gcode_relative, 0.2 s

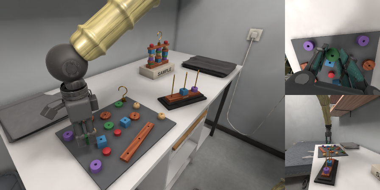R 770 202 852, 0 0 -100, 82 -57 0, 34. Camera 457 413 1204, 41 -75 -52, -87 -49 1

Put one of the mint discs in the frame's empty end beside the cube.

G91 G1 X-12.9 Y-40.4 Z19.2 A0.0 B0.0 C0.0 S23.8
